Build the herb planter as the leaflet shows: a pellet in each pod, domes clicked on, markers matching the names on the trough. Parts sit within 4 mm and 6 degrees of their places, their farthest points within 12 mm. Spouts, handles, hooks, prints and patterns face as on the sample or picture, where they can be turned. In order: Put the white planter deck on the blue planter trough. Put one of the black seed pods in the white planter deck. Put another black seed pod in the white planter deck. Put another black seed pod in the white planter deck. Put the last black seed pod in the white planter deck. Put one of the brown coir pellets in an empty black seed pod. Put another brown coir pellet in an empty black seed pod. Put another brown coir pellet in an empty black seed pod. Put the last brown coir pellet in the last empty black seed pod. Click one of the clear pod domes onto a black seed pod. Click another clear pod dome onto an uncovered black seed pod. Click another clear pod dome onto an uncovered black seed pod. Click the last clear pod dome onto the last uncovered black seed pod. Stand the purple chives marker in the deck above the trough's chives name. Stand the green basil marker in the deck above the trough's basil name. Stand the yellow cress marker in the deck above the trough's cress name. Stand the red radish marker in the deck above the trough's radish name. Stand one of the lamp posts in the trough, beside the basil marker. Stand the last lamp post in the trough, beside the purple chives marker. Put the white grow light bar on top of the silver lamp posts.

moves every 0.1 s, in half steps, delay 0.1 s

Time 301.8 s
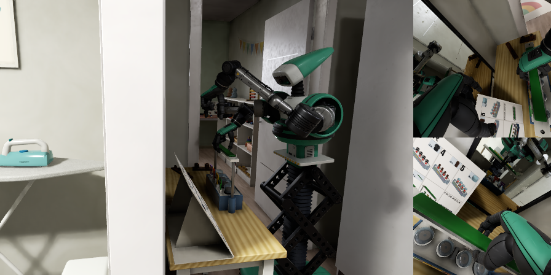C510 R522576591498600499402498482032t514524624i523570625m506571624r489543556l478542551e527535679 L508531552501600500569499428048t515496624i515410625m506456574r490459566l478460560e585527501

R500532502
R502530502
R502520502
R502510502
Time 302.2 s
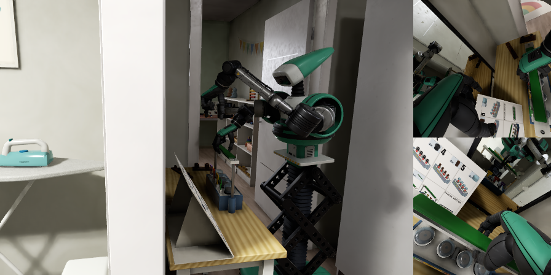C510 R522576591498600499402498482032t514524624i523570625m506570624r489543556l478542551e527535679 L508531552501600500569499428048t515496624i515410625m506456574r490459566l478460560e585527501

R500510502
hold
hold
hold
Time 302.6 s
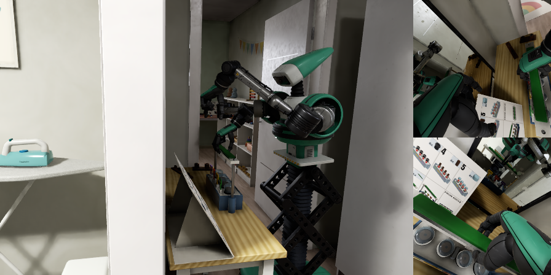C510 R522576591499600500402499482032t514524624i523570625m506570624r489543556l478542551e527535679 L507531552501600500569499428048t515496624i515410625m506456574r490459566l478460560e585527501

R501506504502502498500t503525493i499487497m500488497
R501500504t501509498i500495499m500496499
R501498504t500499500i500501500m500501500
R502500502t500499500
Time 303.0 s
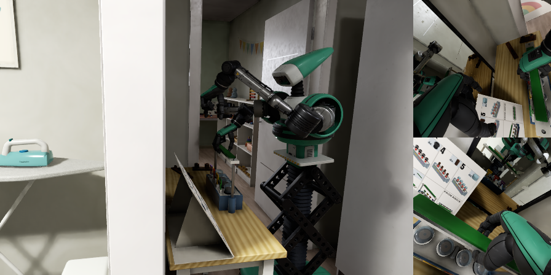C510 R522576591499600500401499483033t514523624i524571625m506571625r489543556l478542551e527535679 L507531551501600500569499428048t515496624i515410625m506456574r490459566l478460560e585527501

Rt500499500i499502500m500502500
Rt500498500i500502500m500502500
R502494502t500493500i500506500m500506500r500499501l500499501
R500482500t500488500i500512500m500512500r500498504
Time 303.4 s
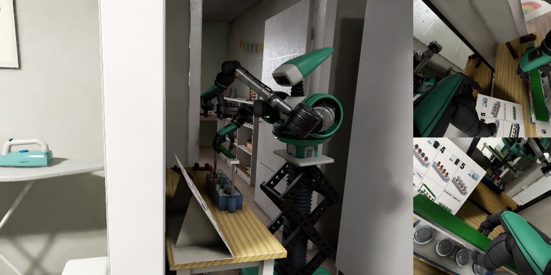C510 R522575592499600501401499483040t514519624i523574625m506575625r489543556l478541551e527535679 L507531551501600500569499428048t515496624i515410625m506456574r490459566l478460560e585527501

R500462500r500499504l500499504
R500440500t501494500i500506500m500506500r500499507l501499503e497466495
R500416500l501499506e498434498
R500402500r500499505e502416498
